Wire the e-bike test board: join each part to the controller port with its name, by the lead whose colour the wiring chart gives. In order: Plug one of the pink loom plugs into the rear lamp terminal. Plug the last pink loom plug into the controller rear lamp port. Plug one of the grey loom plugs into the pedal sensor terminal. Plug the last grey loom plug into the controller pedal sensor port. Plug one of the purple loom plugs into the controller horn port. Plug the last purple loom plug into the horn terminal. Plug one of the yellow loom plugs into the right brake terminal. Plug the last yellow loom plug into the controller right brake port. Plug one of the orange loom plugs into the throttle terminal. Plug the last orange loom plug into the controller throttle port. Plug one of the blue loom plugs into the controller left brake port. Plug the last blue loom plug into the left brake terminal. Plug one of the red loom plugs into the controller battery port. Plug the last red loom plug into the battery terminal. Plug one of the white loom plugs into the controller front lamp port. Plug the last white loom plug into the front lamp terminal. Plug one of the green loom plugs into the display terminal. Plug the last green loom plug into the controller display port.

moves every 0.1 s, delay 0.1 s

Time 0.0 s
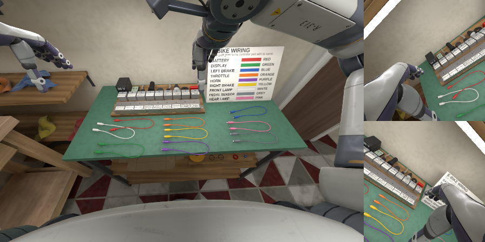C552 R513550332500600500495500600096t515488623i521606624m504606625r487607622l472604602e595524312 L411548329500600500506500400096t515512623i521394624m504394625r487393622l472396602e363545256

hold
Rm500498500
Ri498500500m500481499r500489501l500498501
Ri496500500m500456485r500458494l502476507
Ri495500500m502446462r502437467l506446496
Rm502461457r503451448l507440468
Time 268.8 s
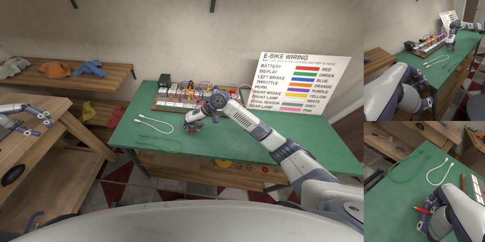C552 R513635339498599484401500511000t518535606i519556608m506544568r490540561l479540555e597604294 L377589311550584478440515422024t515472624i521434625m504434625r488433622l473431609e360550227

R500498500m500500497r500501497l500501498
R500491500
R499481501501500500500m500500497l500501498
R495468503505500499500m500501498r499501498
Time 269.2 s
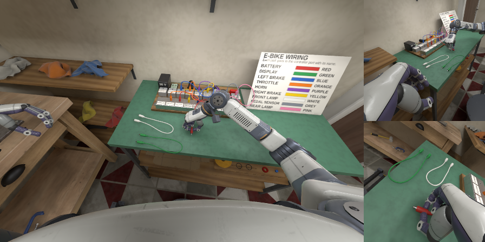C552 R513632339498599484401500511000t518535606i519557608m507544565r491541558l479541552e597603295 L377589311550584478440515421024t515472624i521434625m504434625r488433622l473431609e360550227

R489457507509501498500
R478447513516502497500
R468445519521502496500m500501499r500502499l500501500
R458450525524502495500
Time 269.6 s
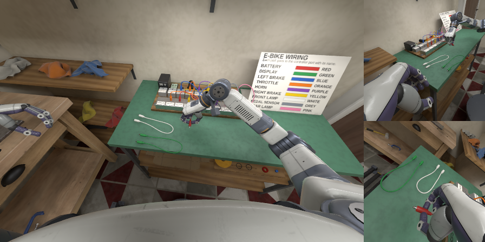C552 R507615343501600499401501513000t518535606i519557608m507545563r490542556l478541551e593597303 L377589311550584478440515422024t515472624i521434625m504434625r488433622l473431609e360550228

R453456529526503495500
R450463534527503495500
R450468539528503495500
R456475547527503495500
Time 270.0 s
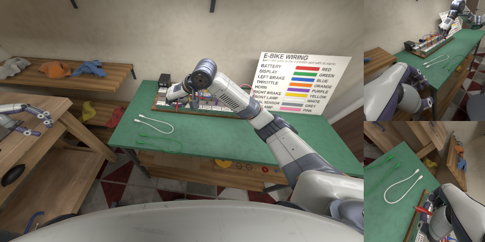C552 R490599356508594533402503517001t518535606i519557608m507545563r490543556l478542551e576587315 L377589311550584478440515422024t515472624i521434625m504434625r488433622l473431609e360550227

R463480555526503495500
R471487563525503495500
R478493568524502496500
R485500570522502496500
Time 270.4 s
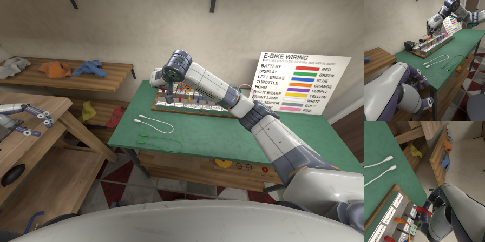C552 R476591379516577561403503522001t518535606i519557608m507545563r490543556l478542551e562581320 L377589311550584478440515422024t515472624i521434625m504434625r488433622l473431609e360550227

R489506570521502496500
R492516565519502497500
R494526556517501497500
R496539538512501498500
